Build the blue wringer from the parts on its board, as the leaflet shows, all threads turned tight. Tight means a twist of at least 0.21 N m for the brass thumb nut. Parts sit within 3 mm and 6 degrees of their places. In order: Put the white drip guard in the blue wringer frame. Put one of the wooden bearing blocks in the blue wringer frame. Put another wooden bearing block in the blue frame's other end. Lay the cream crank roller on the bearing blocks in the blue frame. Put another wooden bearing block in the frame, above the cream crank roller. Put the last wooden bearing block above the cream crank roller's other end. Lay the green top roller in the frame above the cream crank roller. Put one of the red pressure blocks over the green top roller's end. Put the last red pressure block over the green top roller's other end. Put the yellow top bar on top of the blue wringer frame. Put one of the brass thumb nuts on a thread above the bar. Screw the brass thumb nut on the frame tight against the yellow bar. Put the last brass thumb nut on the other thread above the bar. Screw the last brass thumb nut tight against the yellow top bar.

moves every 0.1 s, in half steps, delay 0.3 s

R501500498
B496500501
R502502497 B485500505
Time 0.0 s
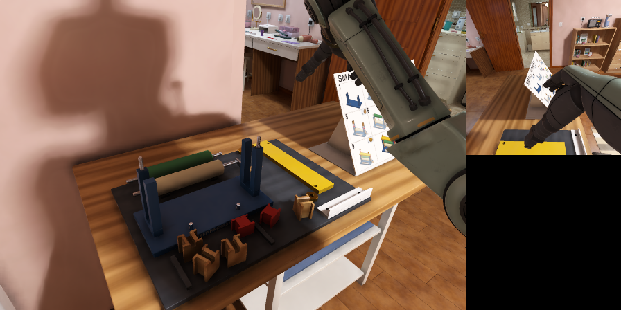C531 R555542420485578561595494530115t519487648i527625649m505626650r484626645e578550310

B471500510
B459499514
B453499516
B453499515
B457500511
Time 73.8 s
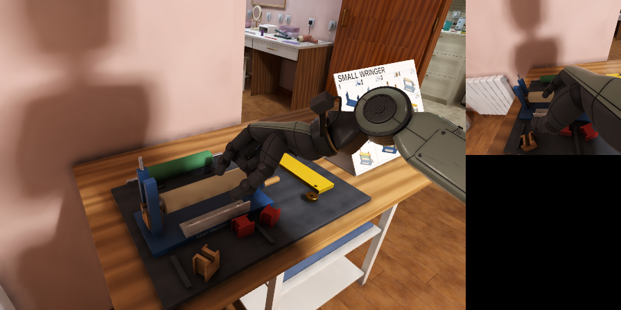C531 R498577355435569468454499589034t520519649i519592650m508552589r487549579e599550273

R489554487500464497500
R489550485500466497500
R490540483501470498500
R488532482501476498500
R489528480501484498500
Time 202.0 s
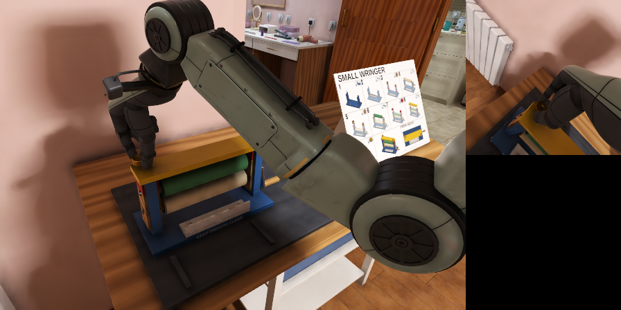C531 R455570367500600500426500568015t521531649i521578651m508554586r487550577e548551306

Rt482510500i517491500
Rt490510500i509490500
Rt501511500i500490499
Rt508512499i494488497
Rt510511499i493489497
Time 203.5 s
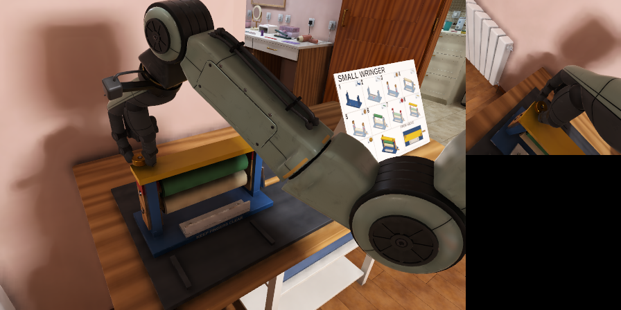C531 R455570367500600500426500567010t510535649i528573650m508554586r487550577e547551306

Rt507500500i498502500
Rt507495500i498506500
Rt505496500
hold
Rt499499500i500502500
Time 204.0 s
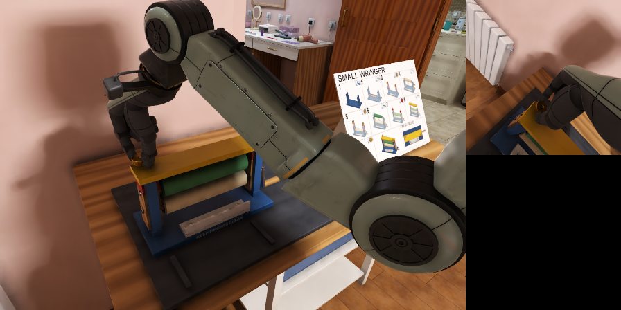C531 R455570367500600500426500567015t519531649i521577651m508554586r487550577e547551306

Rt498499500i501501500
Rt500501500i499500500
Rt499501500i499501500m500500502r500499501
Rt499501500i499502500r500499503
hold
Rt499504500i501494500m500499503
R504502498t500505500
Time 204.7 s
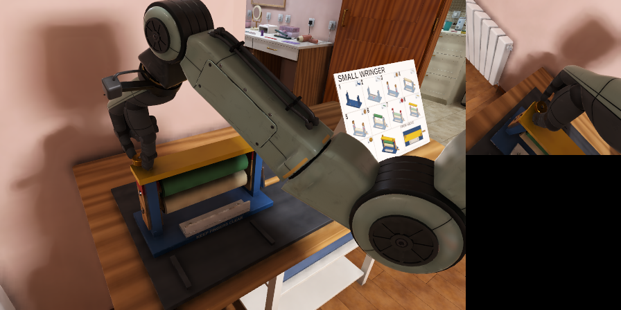C531 R455570367500600500426500568020t521529649i520581650m508554586r487550577e547551306

Rt500505500
R502500497500502500500t500501500
R502500497500506500500t500509498i501489497m500500498r500500498
R502500497500508500500t501518495i503480494m500499496r500500496
R502500497500514500500t502525492i504474490
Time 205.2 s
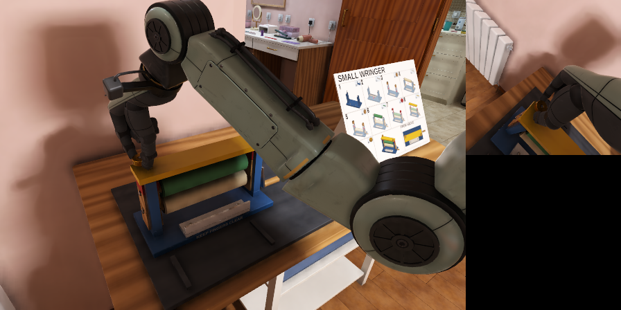C531 R455570367500600500426500568014t520532649i521578651m508553590r487549580e548551306

R504500498500526500500m500500496r500500496
R504500498500534500500t503525492i505474490m500500496r500500497
R502500497500536500500i504475491m500500496r500500497
R504500498501536498500i504475491m500500496r500500497
R504500498501536498500t507522494i503478493m500500496r500501497
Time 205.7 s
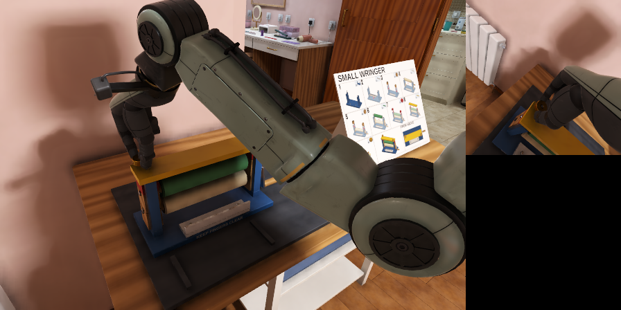C531 R455571367500600499436500577011t519534648i521576650m508552586r487549576e547551305

R504500498501536498500t508523493i504476492m500500496r500501497
R504500498500536500500t510525492i504475491m500500496r500501497
R504500498500536500500m500501497r500501497
R504500498501536498500t512525492i502476491
R502500497501536498500
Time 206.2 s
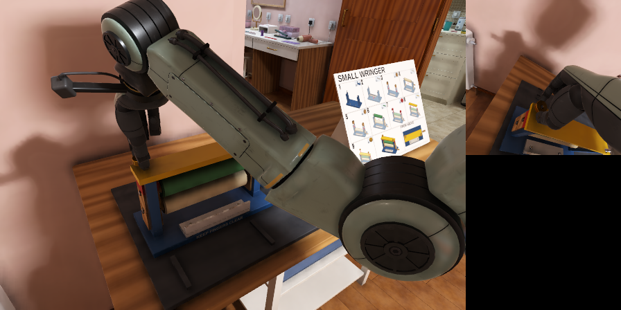C531 R455571368500600500468500595010t514534648i523575650m508552579r487550571e541548302

R502500497500536500500t513525492m500501499r499501499
R504498498500528500500
R505498496500516497500t516525492
hold
R497500498500500500500
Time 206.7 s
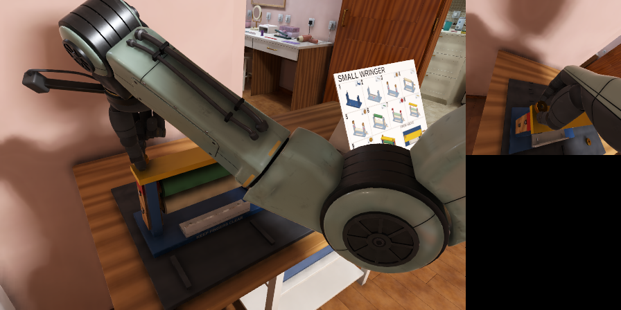C531 R455571368499600500500500600011t512534648i522575650m508554576r486551568e535544302

hold
hold
Rt510519495i503482495m500500501
Rt508509499i501498500m499497513
Rt504489504i501521504m498504543r501499503
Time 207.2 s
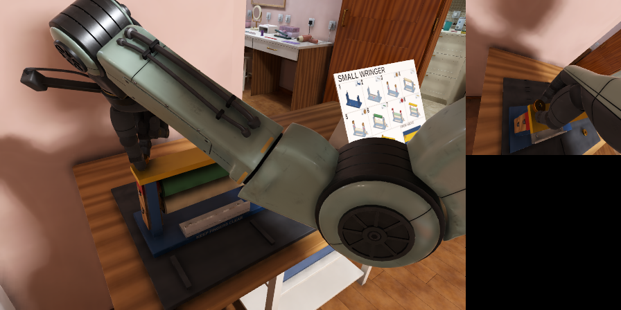C531 R456571368501600500504500600011t517534648i521575650m508554576r486551568e535544302

Rt504462502i506536503m497545569r501499506
Rt499456499i508544499m499564561r501497511
R500502497t500466496i507530496m502561531
Rt500483496i505515497r500499506
Rt501493498i502508498m502518499
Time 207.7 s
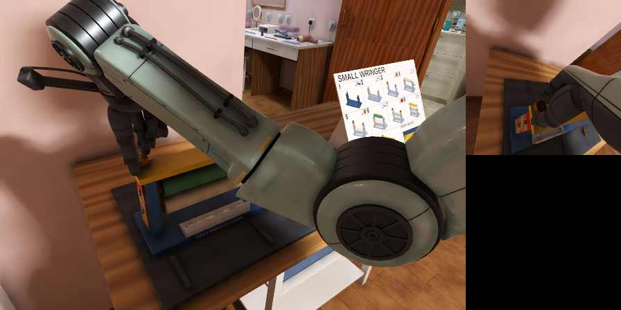C531 R455570368500600500504500600054t520513652i524602654m506570635r487550572e534543302

hold
hold
hold
hold
hold
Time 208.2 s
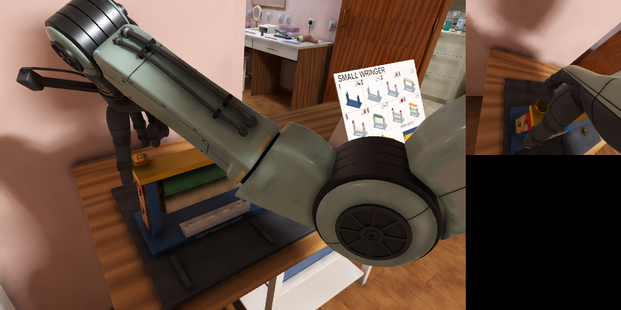C531 R455571368500600500504500600115t519487647i530625649m508625650r487549579e534543302

R502500497500490500500t500508501i500495501m500497500
R502500497500482500500t500510501i500493501m500495500
R502500497500478500500t500509501i500493501
R501500498502478501500t500506500i500496500m500495500
R504500498500478500500t500506500i500496500m500495500
R502500497500478500500t500506500m500495500
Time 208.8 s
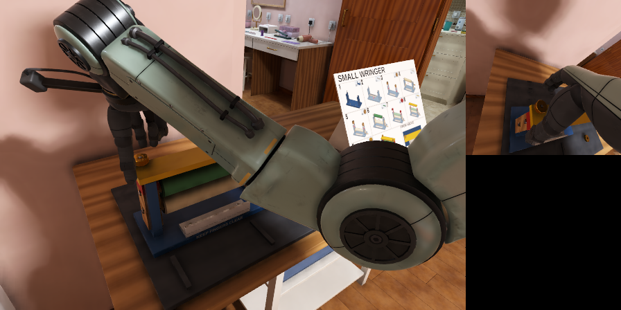C531 R455570367500600500493500600104t520496648i530618650m508621650r487549579e536545302

R502502497500478500500t500507500i500496500m500495500
R502502497499478502500t500507500i501497500m500495500
R502500497499478502500t500506500i501497500m500495500
R501500498502480501500t500505500i500497500m500495500
R501500498502480501500t500505500i500497500m500495500
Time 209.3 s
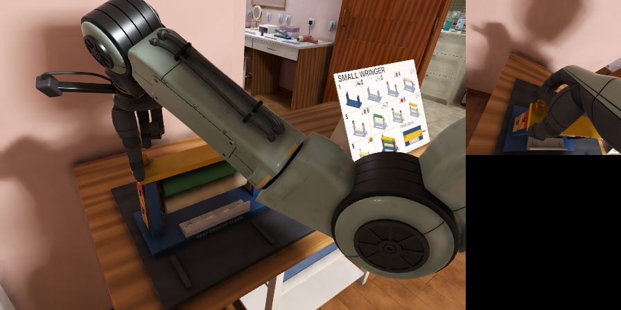C531 R455571367501600500474501597090t520504648i530613650m508615650r487549579e540548302

R502500497500478500500t500505500i500496500m500495500
R502500497500478500500m500495500
R502500497500478500500t500504500i500497500m500495500
R502500497500478500500t500504500i500496500m500495500
R502500497499478502500t500504500m500495500
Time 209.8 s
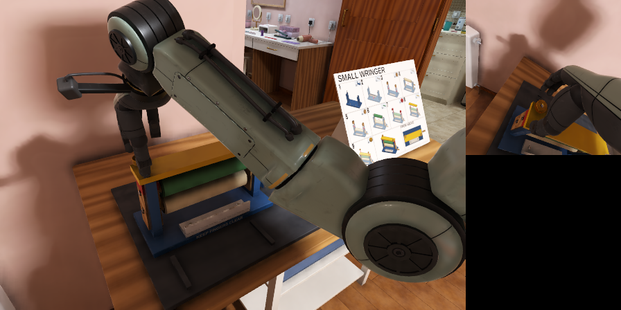C531 R455570367500600500455500589076t520512648i531608650m508607650r487549579e543550303

R502500497499478502500i500496500m500495500
R503500500500480500500t500503500i500496500m500495500
R501500498500480500500t500503500i500496500m500495500
R501500496500478500500i500496500m500495500
R502500497500478500500t500503500i500496500m500495500
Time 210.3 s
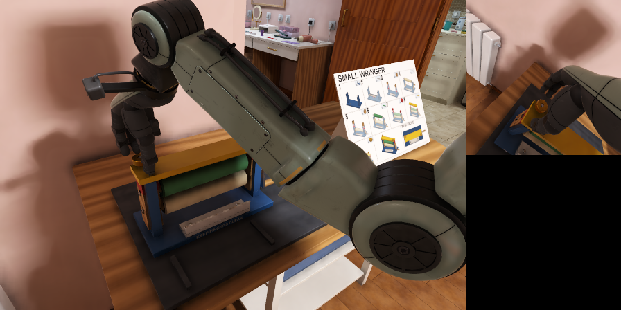C531 R456570367500600500437500578065t520517648i531603650m508599650r487549579e546551304

R501502498500478500500t500503500i500496500m500495500
R502502497499478502500i500495500m500495500
R502500497499480502500t500503500i500495500m500495500
R501500498500486500500t500503500i500495500m500495500
R501500498500492500500t500503500i500495500m500495500
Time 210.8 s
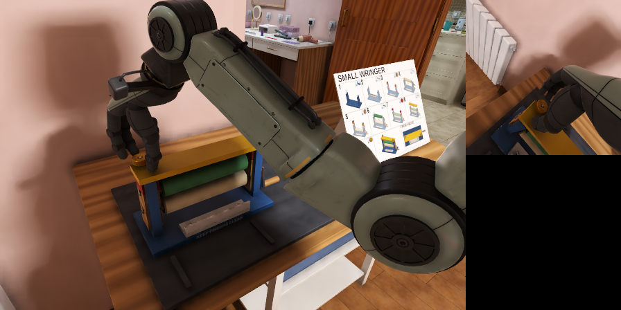C531 R455571367500600500421501561053t520521648i531596650m508591650r487549579e548551307

Rt500503500i500494500m500495500
R502500497500502500500t500503500i500494500m500495500
R502500497500504500500t500503500i500494500m500495500
R501500496502506501500t500503500i500494500m500495500
R500500497502508501500t500504500i500494500m500495500
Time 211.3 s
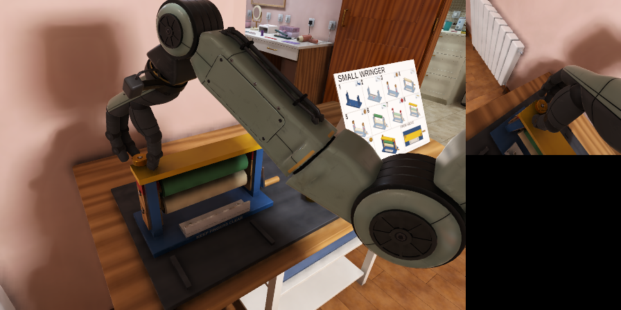C531 R455570367500600499417501555042t520525649i531589650m508584650r487549579e549551308

R501500498500512500500t500504500i500494500m500495500
R501500498500520500500t500504500i500494500m500495500
R502500497500530500500t500504500i500494500m500499500
R502500497500536500500t500504500i500494499
R501500496501536498500t499504500
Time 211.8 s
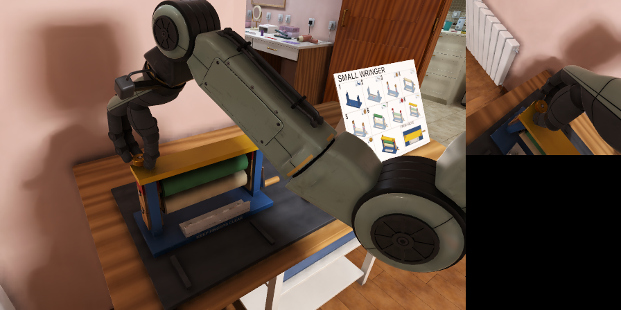C531 R455570367500600500422500563029t520530649i531579650m508578650r487549579e549551307

R502502497501536498500t499504500i500499499m500500499
R502500497500536500500t500505499i499497499m500495498
R504500498500536500500t502517495i498490497m499489496r500500498
R502500497501534498500t504529490i497483495m499483493r500500496
R502500497501534498500t504525491i498486495m499486494
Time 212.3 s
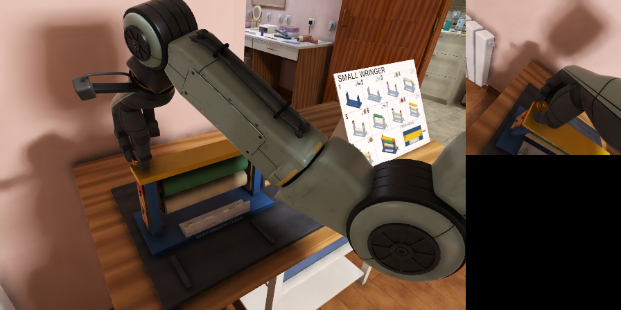C531 R455570367500600499450500587023t519535649i531575650m508579650r487549579e545550303

R503500500501536498500t505523492r500500496
R504500498500536500500t507527490i497486495m499485493r500500497
R504498498500536500500t509530489i497486495m499483493r500500497
R506498499501536498500t511532488i496485495m499482492r500500497
R506498499501534498500r500501497
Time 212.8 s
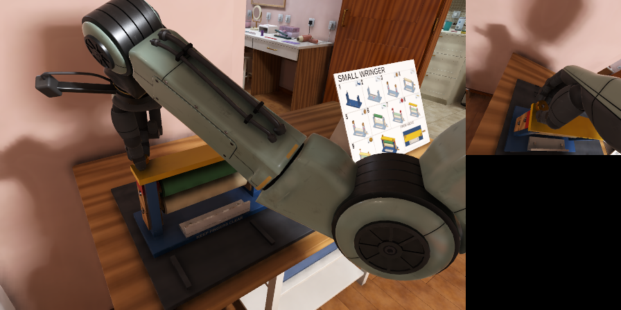C531 R455571367500600500481500598019t515537648i532572649m508577650r487549574e539547302

R506498499500524500500t514532488r500501497
hold
Rt517532488m500481492r500501497
hold
R504498498500500500500
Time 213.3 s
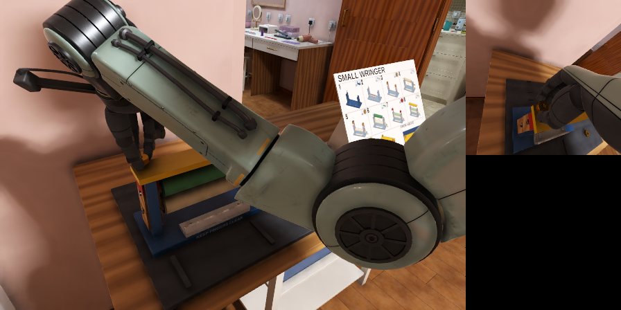C531 R454571367499600500504500600018t512537647i531571649m507577650r487550570e534544301

Rt516533487r499501499
R507500497t508532487
hold
Rt506527490i498488495m499483493
Rt503512497i499495498m500493497
Rt501500500i500501500m501500500
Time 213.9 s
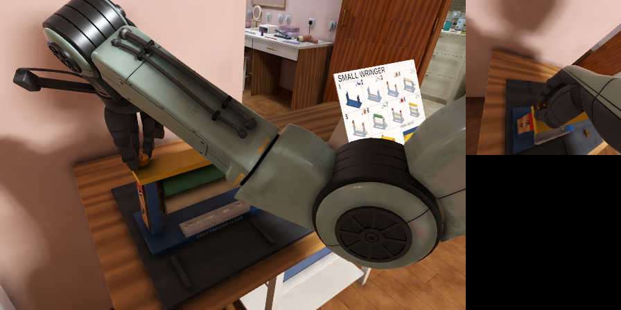C531 R454571367499600500503500600018t521537648i531571649m508578650r486551567e534544301

Rt500499500m500501500
Ri499501500
Rt501500500m499500500
Rt501498500i499502500m500502500
Rt501494500i499507500m500506500r500499503
Rt500490500i500513500m501509499r501498507
Rt499493500i499514499m500506499r501497508
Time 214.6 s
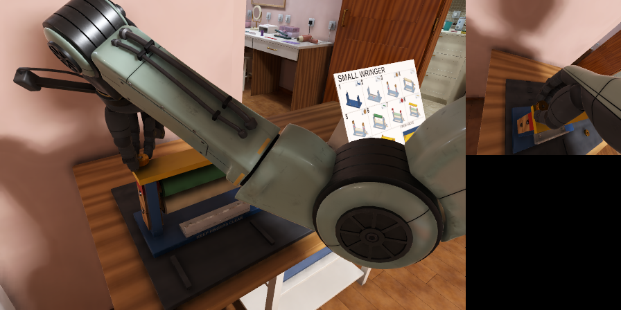C531 R454570367499600500504500600023t520534648i531574650m508580650r486551567e534544301

Rt499497500i500507500m500501499r501498508
Ri500501500r500499506
Rm500498500
hold
Rt499500500r500500501
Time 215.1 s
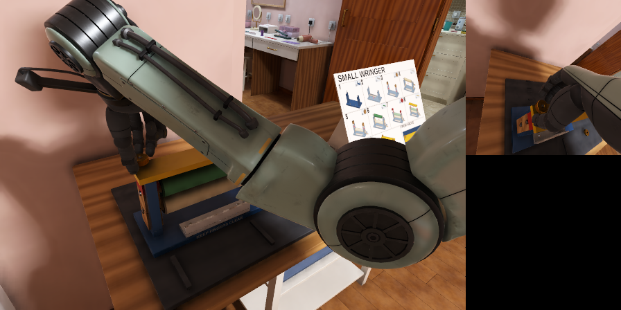C531 R455571367499600500504500600042t520526648i530588649m508587649r487548576e534544301

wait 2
R504500498500486500500t500502500i500499500m500498500
R504500498500472497500t500504500i500496500m500496500
R504500498500466500500
R504498498500464500500t500504500i500496500m500496500
R504500498500464500500t500503500i500496500m500496500
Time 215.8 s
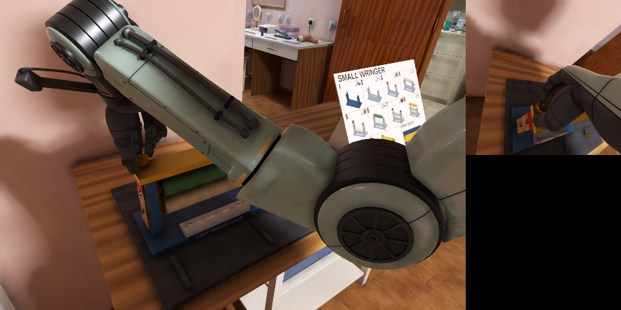C531 R455571367500600500497500600039t519527648i531586650m508585649r487548579e536545301

R502500497500466500500t500503500m500496500
R502500497500466503500t500503500i500496500m500496500
R504500498500464503500t500503500i500496500m500496500
R502500497500464500500t500503500m500501500
R502500497500466500500t500503500i500496500
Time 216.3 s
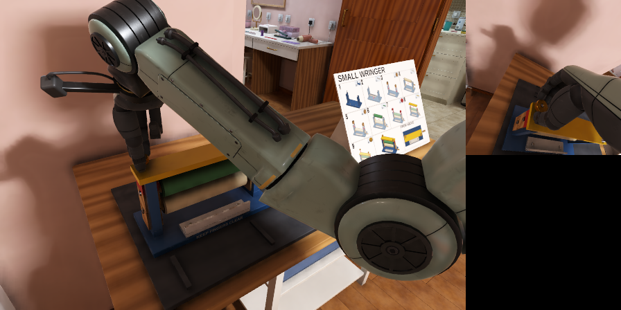C531 R455570367501600500467501594028t520532648i531580650m508579649r487548579e541549302

R501502496499466502500t500504499i500498499m500497499
R502502497499466502500t501516496i499492498m500490497r500501497
R504500498500466500500t502527491i498488496m500484494r500500496
R504500498500468500500t502529489i498486495m499483493
R502500497500478500500t499521493i498490497m500487495r500500497
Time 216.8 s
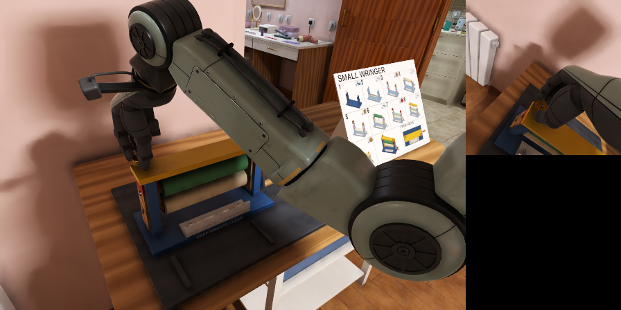C531 R455570367500600500438500578023t520535649i531577650m508579650r487548579e546551304

R501500496500488500500t498522492i498489497r500500497
Rr500500497
R502500497499502502500t497525490i498487495m500486494r500501497
R501500496499504502500t498529489i498485495m499484493r500501497
R501500496500506500500t498530488r500501497
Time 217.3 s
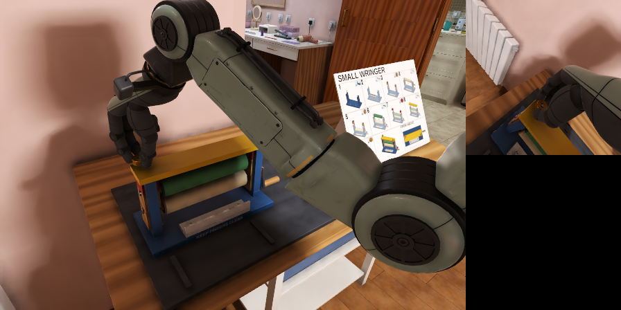C531 R456570367500600500421500561020t523537648i530576649m508576649r487549574e548552307

R501500496500508500500r500501497
R501500498500510500500t498530488
R501500498500520500500
R501500498501528498500t498530488r500502498
R501500498501532498500t498527490i498488496m500485494
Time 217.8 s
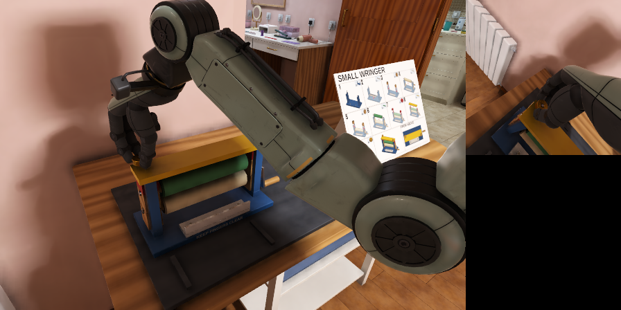C531 R455570367500600499424500565019t522537648i531575649m507576649r487550569e548552306

R503500500500534500500t498520493i499492497m500487495
R503500500500534500500i499493498
R503500500501532498500t502522492i498492497m500485494
R504500498501532498500t504526491i498491497m500484493
R506500499500534500500t506529489i498490496m500482492
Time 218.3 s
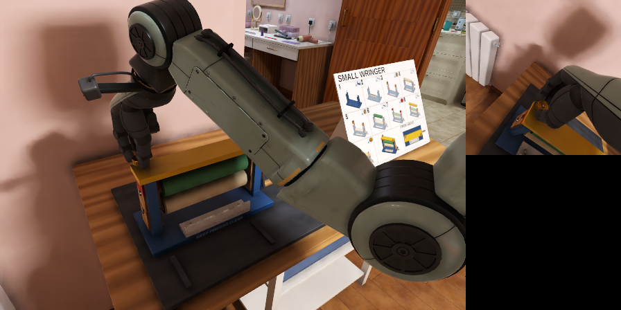C531 R455570366500600499445500584019t517537648i531574649m507578650r487552567e545551303

R506498499500534500500t507530489m499481492
R506498499501534498500t509530489i497489497
R507498500501534498500i497490497
R506498499498534499500t512530489
R504498501498536499500
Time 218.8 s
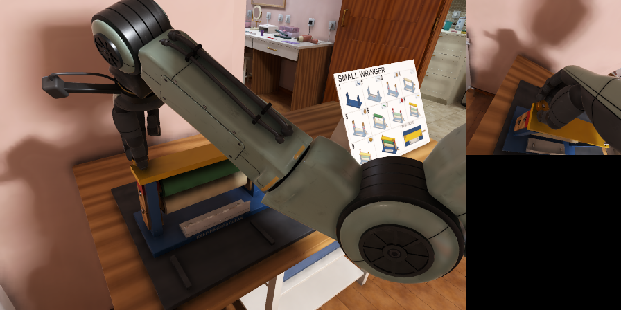C531 R455570366500600500473500596018t513538647i532572648m508578650r487552567e540548301

R506498499500534500500t514530489i497489496
R504498498500520500500
Rt516530488i497487495
hold
Rt518531488
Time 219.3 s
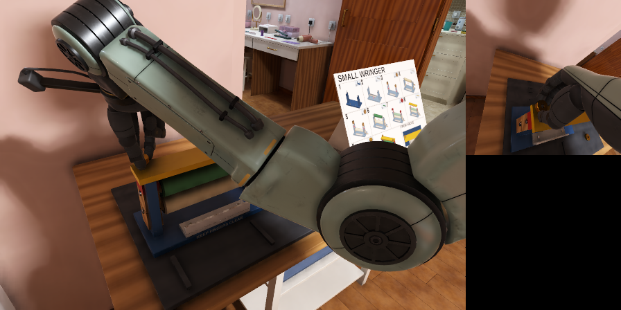C531 R455570367499600500501500600017t511538647i532573649m507576649r487552567e535544301

Rt514523493i497490497m500487495
Rt505508498i499497499m500495498
Rt499500500i499500500m500501500
Rt500499500i500501500
Rm500501500
Rt501500500i500501500
Rt501498500i500502500m500503500
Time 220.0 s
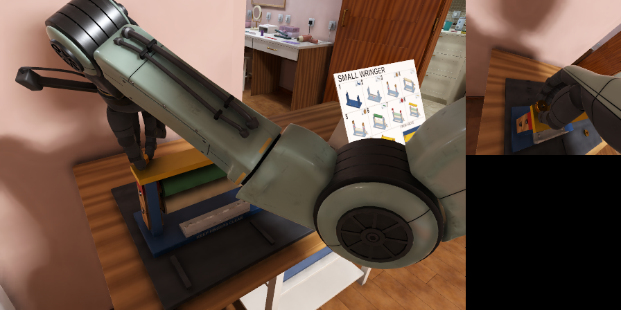C531 R455570367500600500504500600021t510536647i532575649m507577650r487552567e534544302

Rt504493500i499507500m500506500r500498504
Rt507489501i499510500m501508500r500497507
Rt507492501i499508500r500497509
Rt505497501i499504500m501503500r500498508
Rr500499506
hold
